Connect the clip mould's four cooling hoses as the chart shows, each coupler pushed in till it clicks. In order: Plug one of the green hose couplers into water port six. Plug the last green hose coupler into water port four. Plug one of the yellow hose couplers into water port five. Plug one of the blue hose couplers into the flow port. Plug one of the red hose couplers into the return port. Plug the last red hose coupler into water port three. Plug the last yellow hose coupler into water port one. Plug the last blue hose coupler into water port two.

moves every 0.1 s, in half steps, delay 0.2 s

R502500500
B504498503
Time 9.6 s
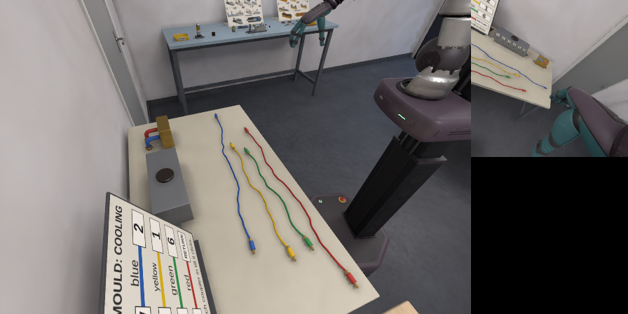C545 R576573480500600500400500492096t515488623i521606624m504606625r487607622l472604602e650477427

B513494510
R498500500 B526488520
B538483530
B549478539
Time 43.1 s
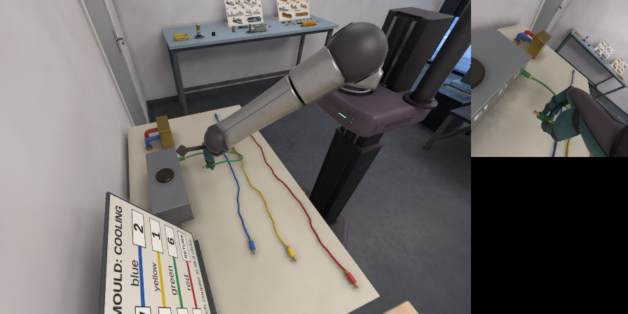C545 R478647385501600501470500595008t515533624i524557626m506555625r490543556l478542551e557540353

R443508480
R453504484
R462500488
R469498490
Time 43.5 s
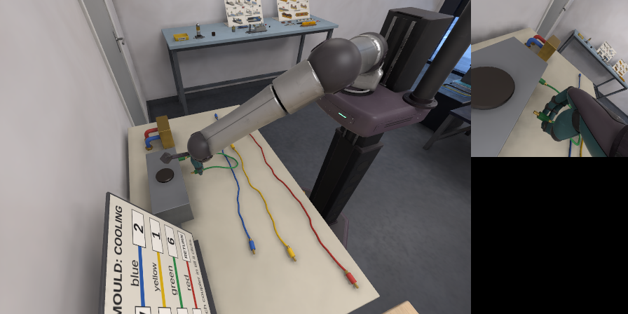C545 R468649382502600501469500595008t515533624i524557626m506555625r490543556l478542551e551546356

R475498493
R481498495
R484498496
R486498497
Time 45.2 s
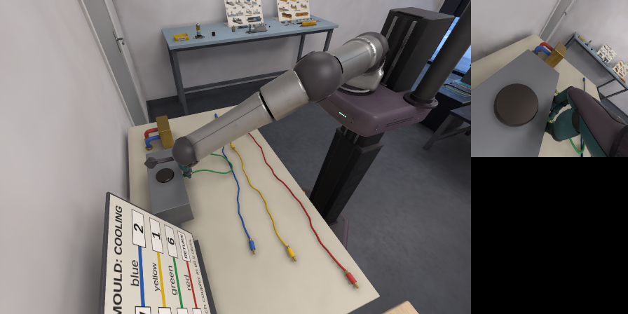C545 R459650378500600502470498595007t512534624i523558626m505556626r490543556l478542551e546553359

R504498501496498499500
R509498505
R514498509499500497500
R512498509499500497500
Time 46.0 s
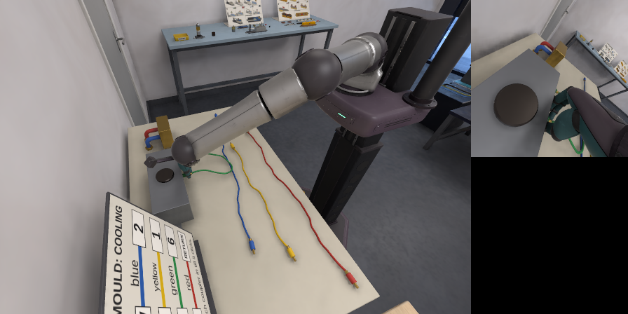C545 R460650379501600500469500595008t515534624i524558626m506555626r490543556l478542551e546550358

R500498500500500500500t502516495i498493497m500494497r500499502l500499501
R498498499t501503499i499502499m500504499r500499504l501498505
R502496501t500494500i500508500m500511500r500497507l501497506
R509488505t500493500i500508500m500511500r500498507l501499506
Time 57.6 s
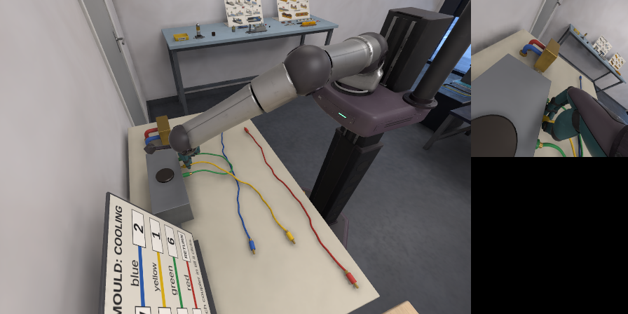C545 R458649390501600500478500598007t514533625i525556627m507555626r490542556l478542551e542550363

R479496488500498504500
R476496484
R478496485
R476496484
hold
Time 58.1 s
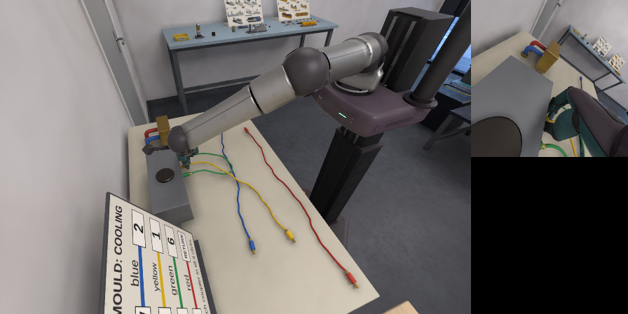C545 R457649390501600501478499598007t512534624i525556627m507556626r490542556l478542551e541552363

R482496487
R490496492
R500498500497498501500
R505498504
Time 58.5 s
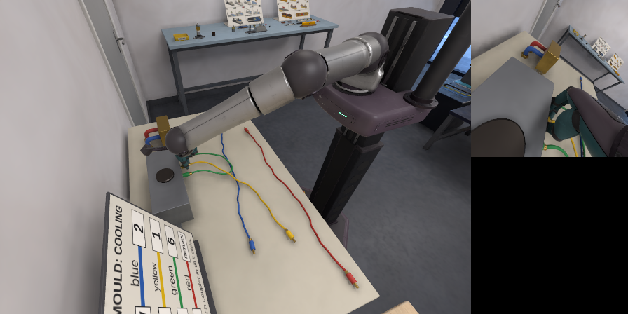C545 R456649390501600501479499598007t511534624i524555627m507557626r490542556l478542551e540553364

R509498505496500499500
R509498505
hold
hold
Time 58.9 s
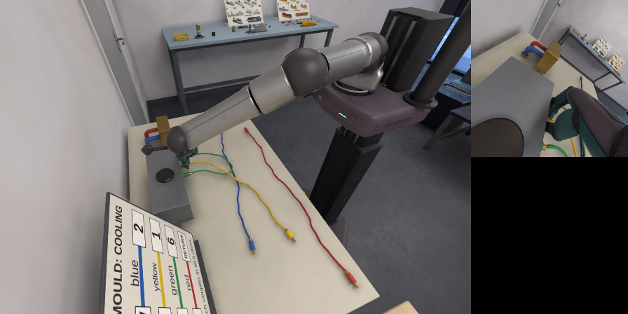C545 R457649390501600500478500598007t512534624i525555627m507556626r490542556l478542551e541551363

Rt504518495i497489496m498491496r500501499
R505500504t504519494i497488496m498490496
Rt504521493i496487495m499489495
Rt504524491i496486494m499488494
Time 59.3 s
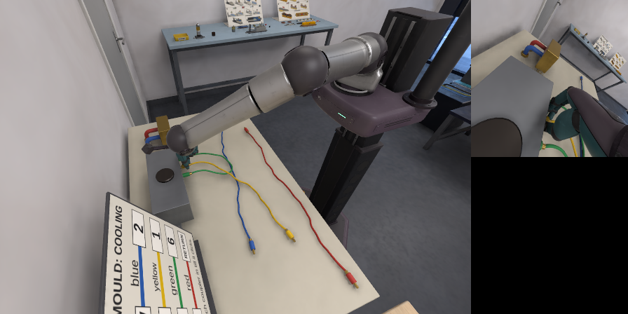C545 R457649390501600499478501598007t513533625i525555627m506556626r490542556l478542551e541551363

Rt504525491i496485494
R506496502502498501500
R506494502m499488494
R506494500
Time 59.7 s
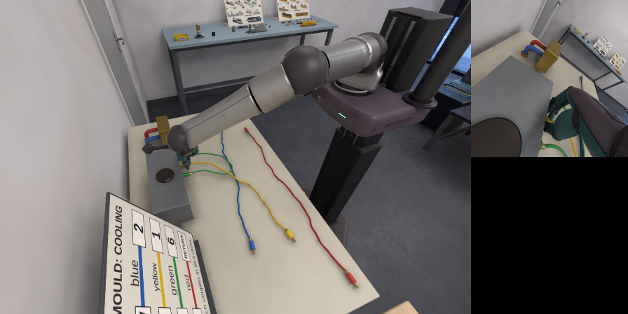C545 R457649390501600499478501598007t513533625i525555626m506555626r490543556l478542551e541551363

R504496501
R498496499499500502500
R491496496
R486496492
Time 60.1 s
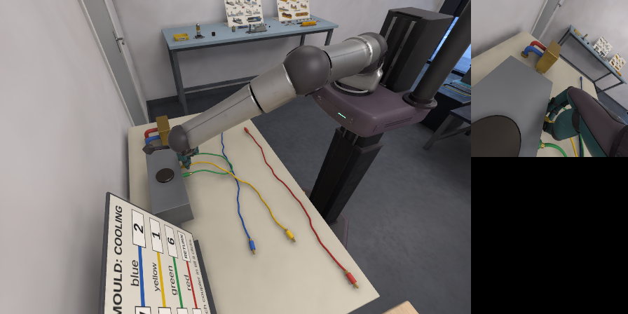C545 R457649390501600500478500597007t513533625i525555627m506555626r490543556l478542551e542550363

R481496488499498504500
R478496485
R476496484
R478496485
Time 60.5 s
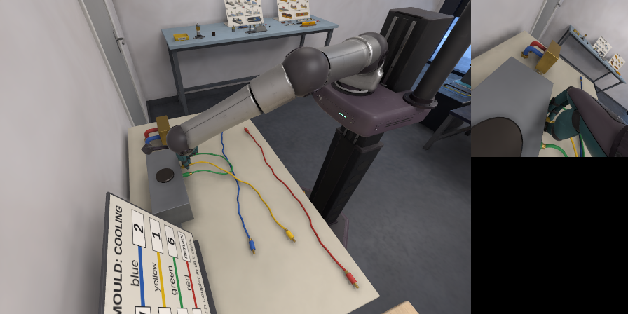C545 R456649389500600500478500598006t511533625i525555627m505555626r490543556l478542551e541552363

R482496487
R495498496497498501500
R507498505498500499500
R514498509499500497500
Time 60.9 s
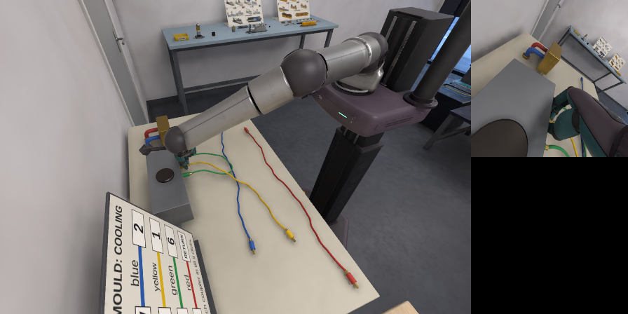C545 R455649389500600500478500598006t510534624i525555627m505556626r490543556l478542551e540553364

R517498511
hold
hold
hold
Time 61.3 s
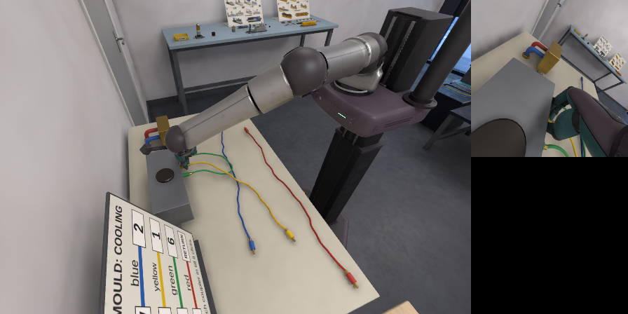C545 R456649389501600500478500598006t513533625i525555627m505555626r490543556l478542551e541551363

hold
hold
hold
R505498504i496486495
R499498502500500500500t502517494i497493496m500496496r500499502l500499501
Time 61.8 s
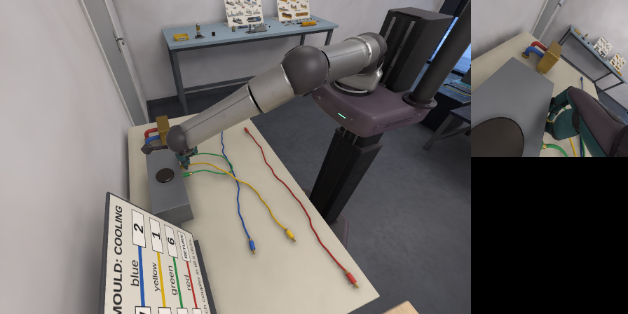C545 R456649389501600500478500597006t515533625i525555627m505554626r490543556l478542551e541551363

R499498502t501503498i498504499m501506499r500498506l501499503
R501496503t500495499i500512500m501512500r500497507l501498507
R509486510t500493499i499511499m501512500r500499507l500499505
R519476518t500493500
R530468533499502502500t500497500m500503500r500500502l500500502
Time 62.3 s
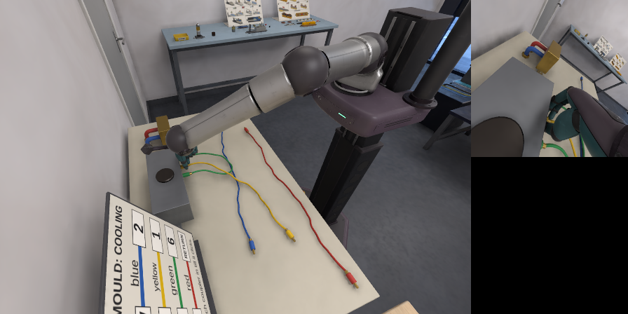C545 R457649389501600500478500598016t515531624i525563626m506562625r490540562l479540556e541550363

R538460551499508502500i500501500r500500502
R544460575499520502500i500499500
R545462594498530499500i500499500l500500501
R544468609498540499500
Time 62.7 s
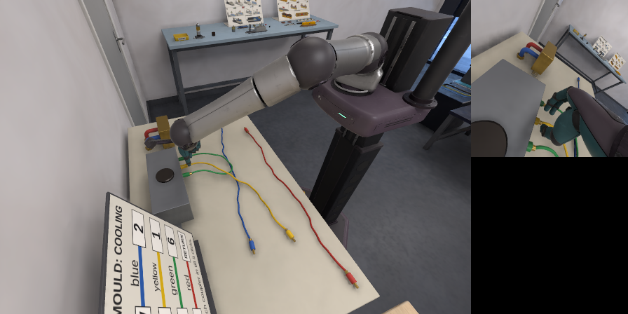C545 R461644394500600500480500598026t515526624i524568625m507567625r490540566l479540558e544543363

R539474618500546500500
R536478619500550500500
R532484617501552498500
R527488613501554498500
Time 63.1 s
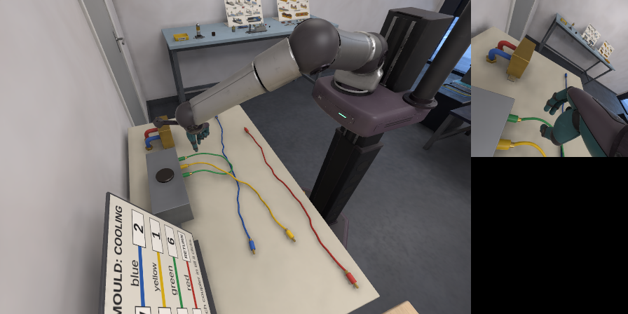C545 R467639410500600499500501600025t515526624i524567625m507567625r490540566l478540559e542538367

R525492613501554498500
R522494609500552500500
R523496607500552500500
R521498607500552500500
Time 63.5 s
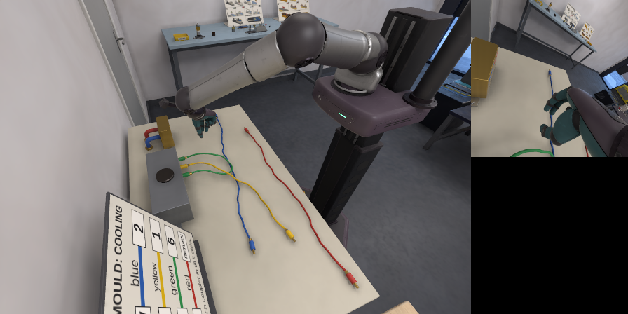C545 R471638427500600499528501596025t515526624i524567625m507567625r490540566l478540559e535539374

R519500606500552500500
R519502606500552500500
R518504603500552500500
R518504603500552500500
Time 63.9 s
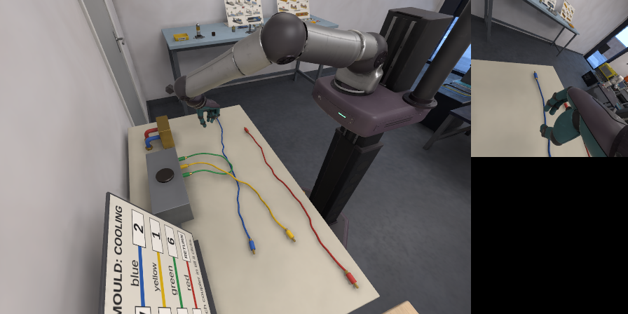C545 R474637443500600499553501585025t515526624i524567625m507567625r490540566l478540559e528541385

R517506601500552500500
R517510601500552500500
R517514601500552500500
R517518596500550500500
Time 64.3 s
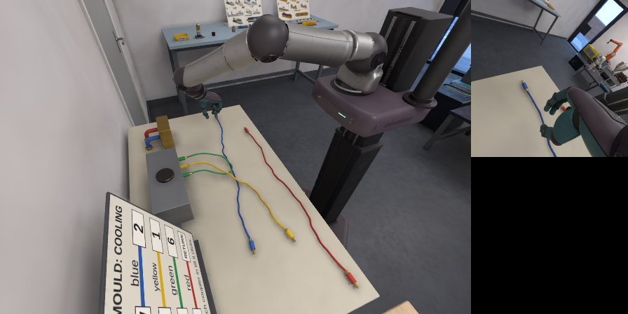C545 R476638459500600500575501567025t515526624i524567625m507567625r490540566l478540559e522545398

R514522591500548500500
R513526578500542500500
R513530567500536500500
R510536551500526500500
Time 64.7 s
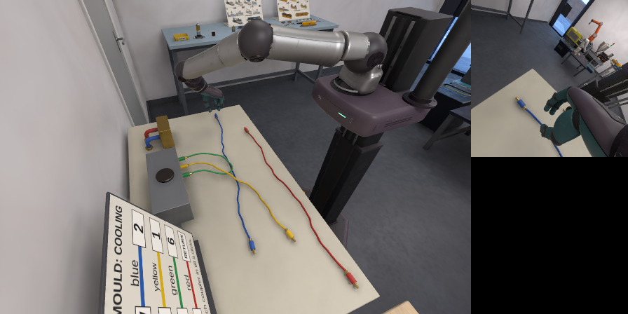C545 R479641474500600500590500544025t515526624i524567625m507567625r490540566l478540559e518551413

R507538537500518500500
R505530519
hold
hold
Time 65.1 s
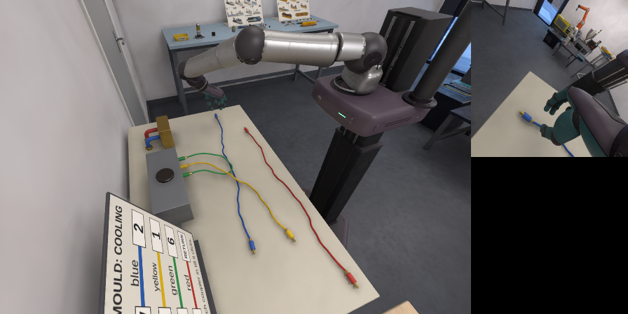C545 R480647482500600500595500531025t515526624i524567625m507567625r490540566l478540559e517557422

R502500501499500502500
hold
R502498501
R502500501
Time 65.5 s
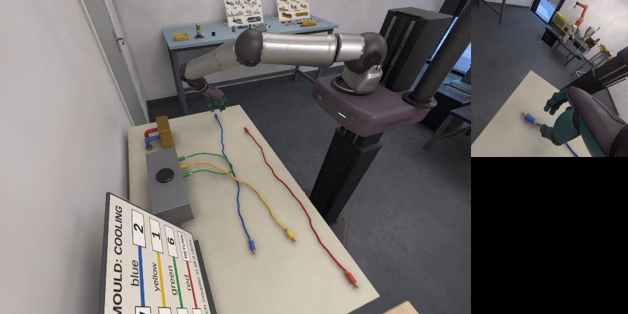C545 R480648482500600500595500530025t515526624i524567625m507567625r490540566l478540559e517558422

R498510506500502500500
R496524511500506500500
R492538514500510500500
R494548515500512500500
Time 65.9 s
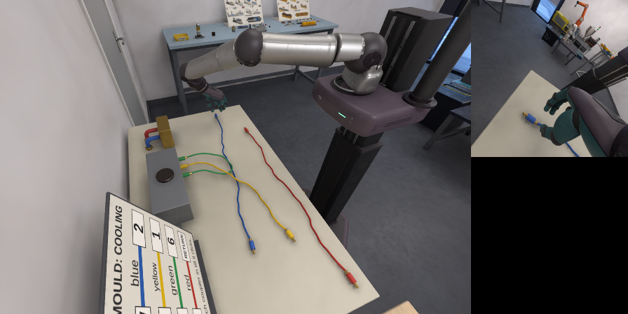C545 R479649483500600499596501529025t515526624i524567625m507567625r490540566l478540559e516559424

R496550511500510500500
R498546506
R499538502
R502528501
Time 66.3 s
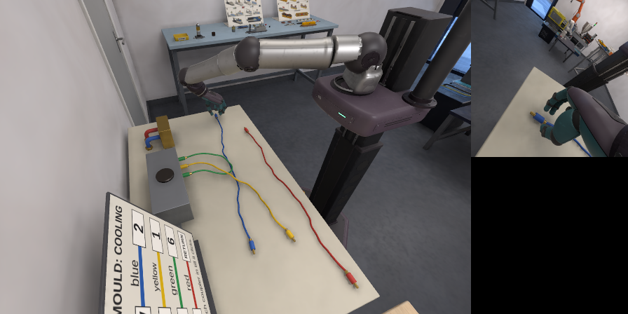C545 R478657485500600500597500524025t515526624i524567625m507567625r490540566l478540559e517567430

R503518499
hold
hold
Rt501504500i500498500m500498500r500500499
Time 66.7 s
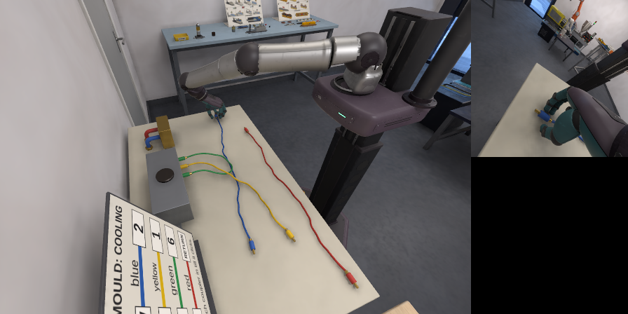C545 R478660485500600500597500523025t515526624i524567625m507567625r490540566l478540559e517570432

Rt501512498i499495499m499494499r500500497l501500498
Rt502518495i499491498m499491497
Rt501516495i499491498m500492497r500500497l501500497
Rt501513496i499491498m500493498r500500497
R502498501t501512496m500494498r500500497l500500498
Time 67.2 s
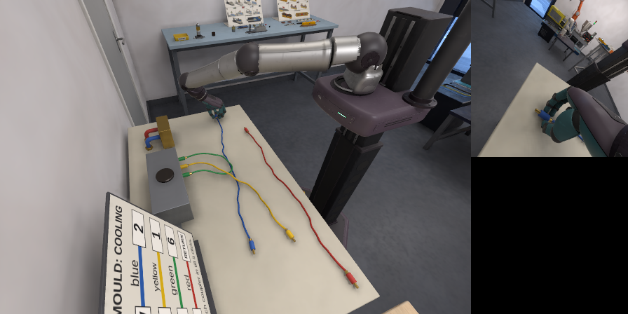C545 R478661485500600500597500523009t516537622i523563624m506561623r490540564l479540557e517570432

R503486499t501513496m500494498r500500497l500500498
R501470496t501514495i499490497m500493497r500500497l500501498
R498448489500498500500l500501498
R493434480500492500500m499492497r500501498l500501498
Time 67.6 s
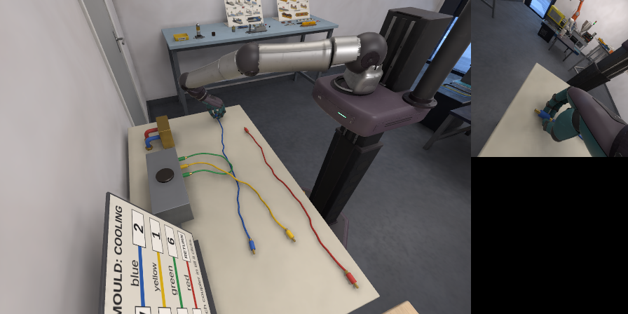C545 R478660485500600500597500523008t516537622i523562625m506560624r490540560l479540554e517569431

R488432470500480500500e498454444
R486440465500468500500
R485452460500458500500t502515494i498490497r499501499l500501498
R487462461500454500500
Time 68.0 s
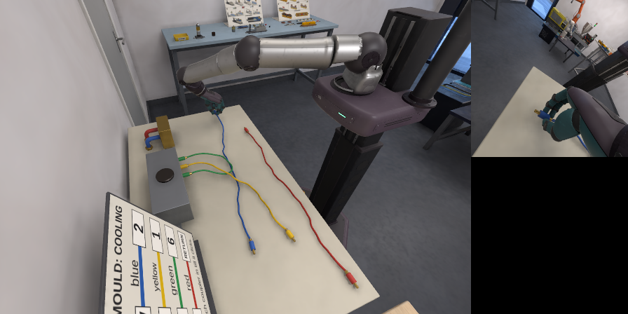C545 R477651482500600499596500529008t515537623i524561625m506559624r491541558l479541552e516562424

R487472461502450501500
R489478462502450501500t502516494r500501499
R489482462502448501500
R490484464500448500500
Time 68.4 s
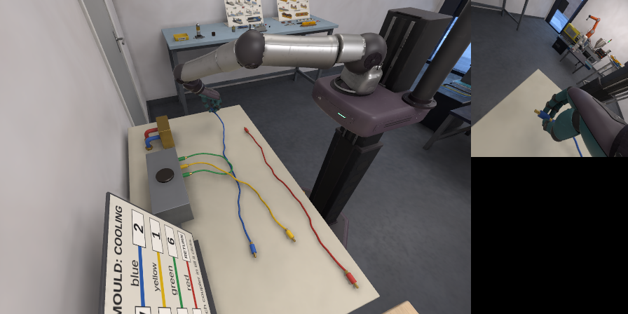C545 R474645476500600499586501551008t515537623i523561625m506559624r490542557l478542551e517555412

R492486465500448500500
R492490465500448500500
R494492466500448500500
R494494466500448500500
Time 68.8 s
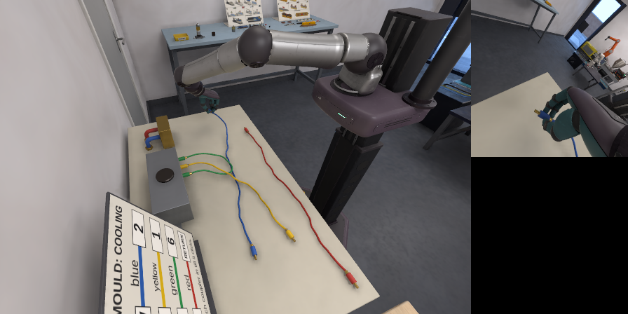C545 R472643471500600500569501573008t515537623i523561625m506559624r490542556l478542550e520550402

R494494466500448500500
R496496466500450500500
R495496468502448501500
R495498468502448501500
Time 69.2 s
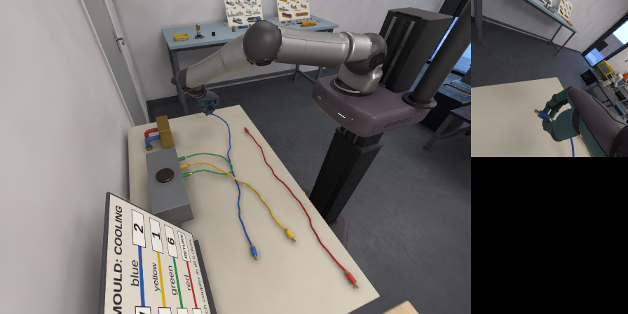C545 R471642466500600499546501589008t515537623i523561625m506559624r490542556l478542550e523545394

R495498468502448501500
R495498468500448500500
R497500469500450500500
R497502469500450500500
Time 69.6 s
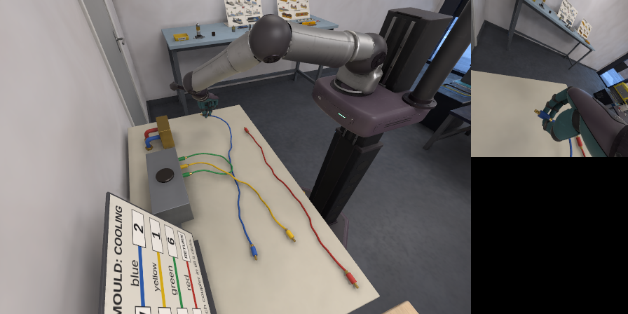C545 R470642461500600500520500598008t515537623i523561625m506559624r490542556l478542550e527541388

R497504469500450500500
R496502471500452500500
R495504473499458502500
R495504474499464502500
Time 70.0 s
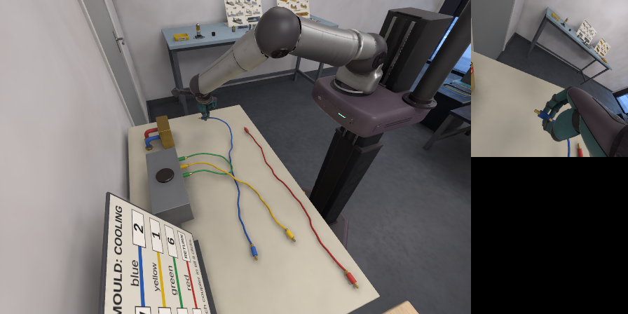C545 R469643456500600500493500600008t515537623i523561625m506559624r490542556l478542550e530537385

R490506477499474502500
R488508480500482500500
R489508485500490500500
hold
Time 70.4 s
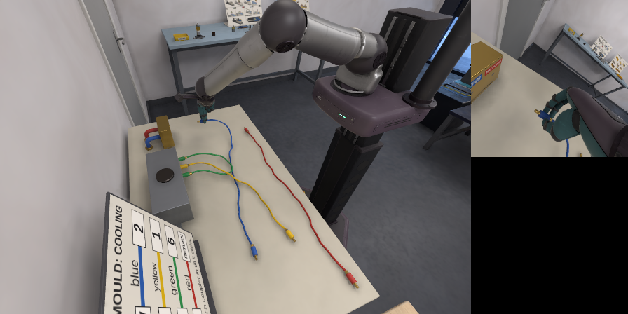C545 R468644452500600500475500597008t515537623i523561625m506559624r490542556l478542550e531535384

hold
hold
hold
R489500496
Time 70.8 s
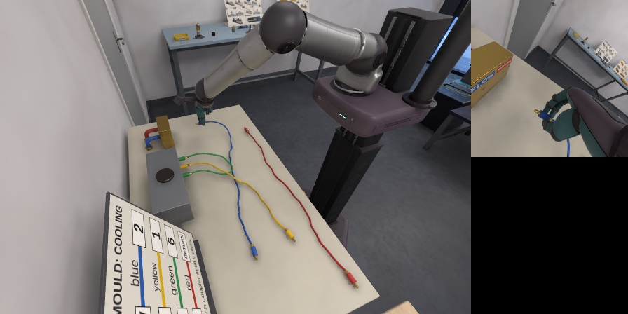C545 R466645450500600500472500596008t515537623i523561625m506559624r490542556l478542550e531535384

R474504490500498500500
R457508484501498498500
R445514477
R435518473501498498500
R429522468
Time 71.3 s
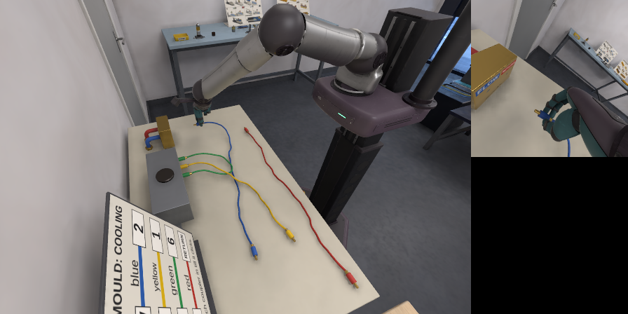C545 R462645448500600500471500596008t515537623i523561625m506559624r490542556l478542550e529539384

R430518469
R433514472
R444508479
R453504482
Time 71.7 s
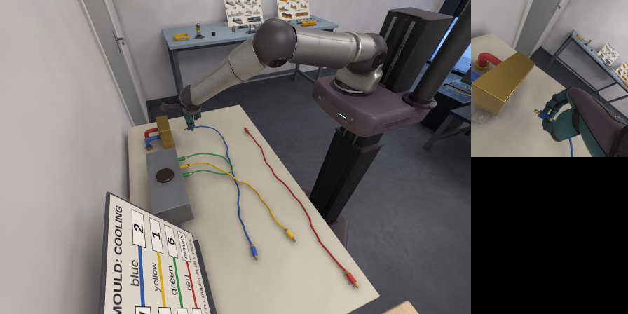C545 R451649444501600500470500595008t515537623i523561625m506559624r490542556l478542550e526546386

R463502486
R470500489
R476498491
R481498493
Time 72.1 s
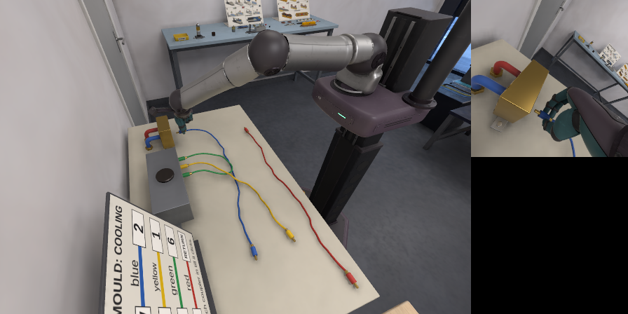C545 R444650441501600500470500596008t515537623i523561625m506559624r490542556l478542550e524551388

R485498494
R487498495
hold
hold
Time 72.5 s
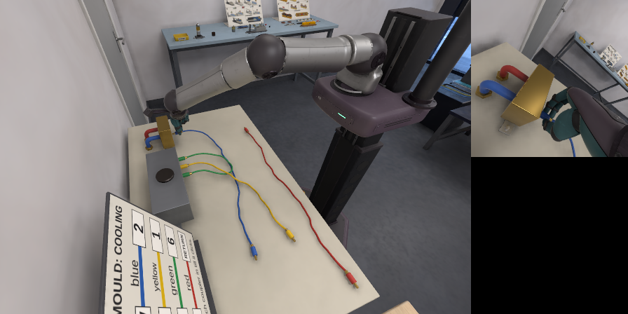C545 R440650439501600500470500595008t515537623i523561625m506559624r490542556l478542550e524553390

hold
R499498497
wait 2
R492498493
R485498488499498502500
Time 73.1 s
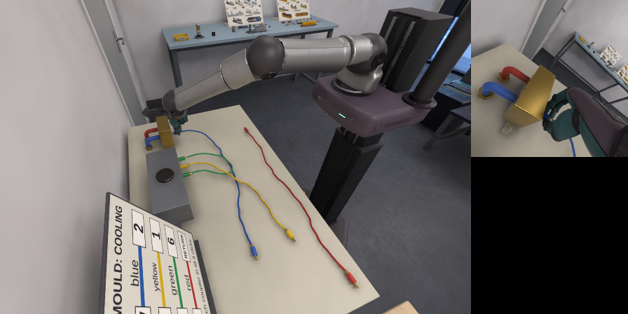C545 R440650439501600500470500596008t515537623i523561625m506559624r490542556l478542550e524554390

R480498484
R477496481499496504500
R479496481
R477494481
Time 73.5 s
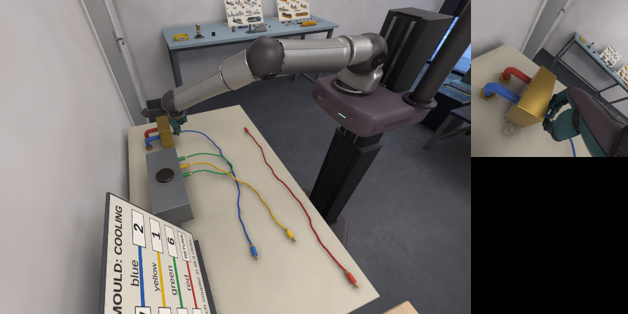C545 R439650439501600501470500596008t515537623i523561625m505559624r490542556l478542550e523555391

R479496481
hold
R491496490
R504498501500500500500
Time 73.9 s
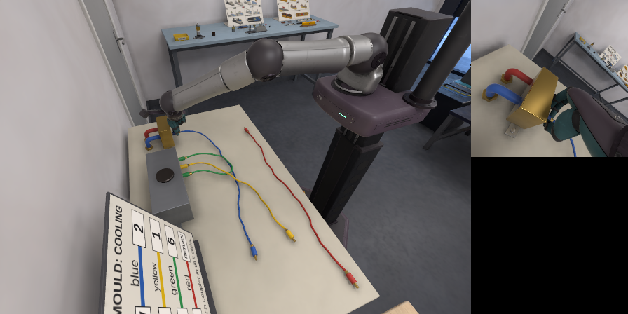C545 R437650438501600501470500595008t513538622i523561625m505560624r490542556l478542550e523556391

R510498506
R514498509501500498500
R514498509
Rt502512496i499490497m500493497r500501499
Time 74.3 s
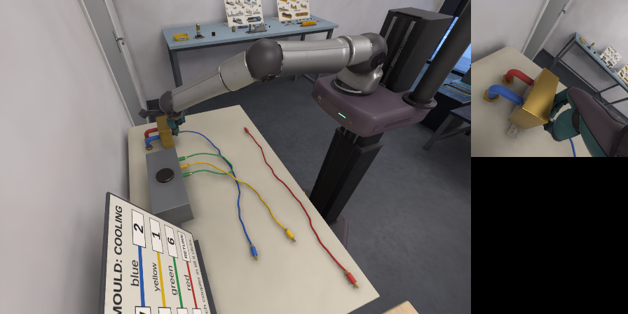C545 R437650438501600501470500595008t514538622i524562625m505560624r490542556l478542550e523555391

Rt502515495i498489497m500492497
Rt502516494m500492497
Rt501517494i498489496m500492497
Ri498489496
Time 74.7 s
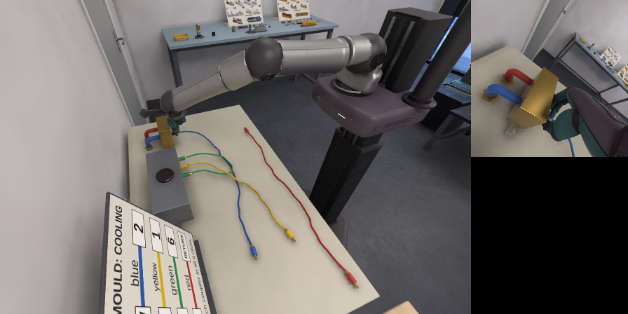C545 R438649439501600501470500595007t516537623i524561625m506558624r490543556l478542550e523554390

hold
R504500501t500511496i499493498m499496498r500499502l500499501
R502500501500500500500t499499499i500501499m500503500r500498506l501499503
R500500500t498491501i500506500m500508501r500498509l501497506
R502498501t498490501i500506500m500509501l501498507
R512488502t499491501i500505500m500506501r500499504
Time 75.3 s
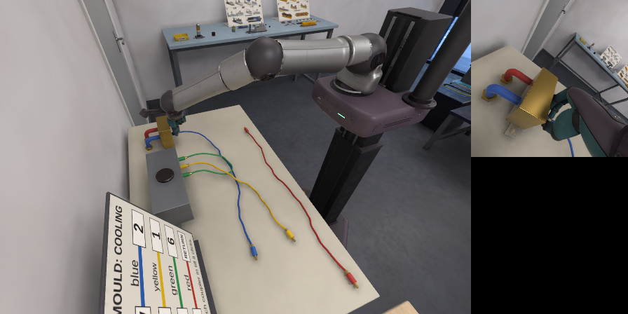C545 R438649439501600501470500595010t516535623i524561625m506560624r490541559l479541553e523555391

R525476507t500497500i500502500r500500502l500500503
R547464512500502500500
R566458517500508500500l500500501
R586456520500520500500
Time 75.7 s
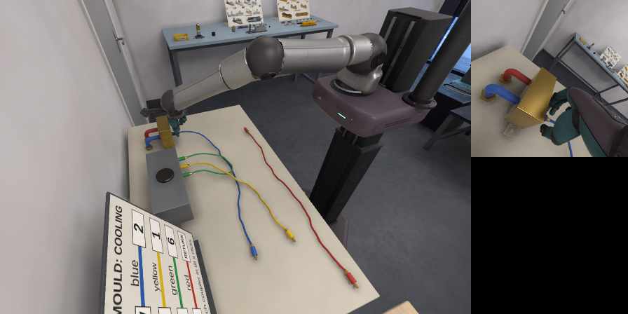C545 R440648439501600501470500595026t515526624i524567625m506567625r490540565l479539559e524551389

R599460521500532500500
R607466522500542500500
R607472522500548500500
R604478520500552500500
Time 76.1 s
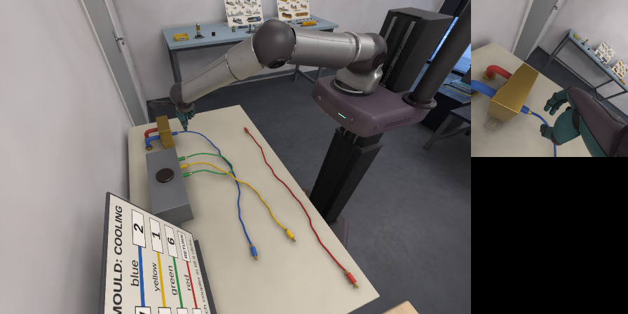C545 R452641442501600500480500598025t515527624i524567625m506567625r490541566l479539559e529541383

R600484519500554500500
R596486517500554500500
R593490514500554500500
R590494515500554500500
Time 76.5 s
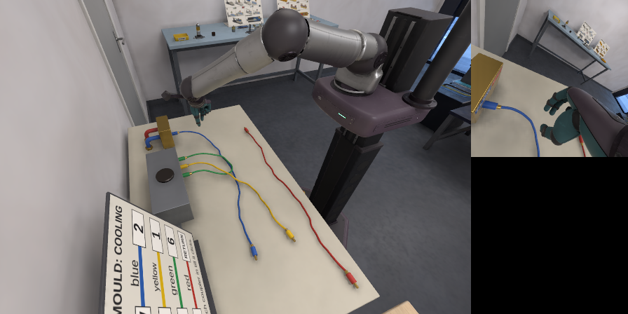C545 R468638445500600500507500600025t515527624i524567625m506567625r490541566l479539559e533537379

R589496515500554500500
R587498514499554497500
R585500513499554497500
R582500514500554500500
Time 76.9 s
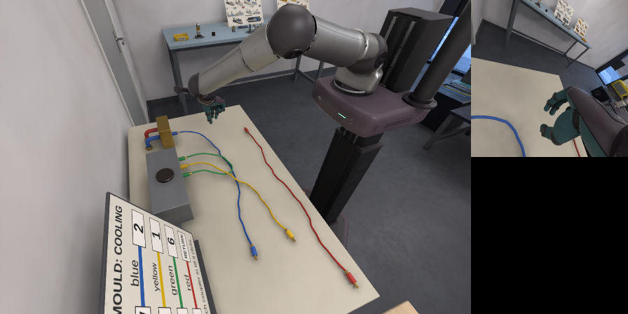C545 R481637447500600500535500594025t515527624i524567625m506567625r490541566l479539559e535535378

R582504514500554500500
R583504512500554500500
R581508512500554500500
R579510511500552500500
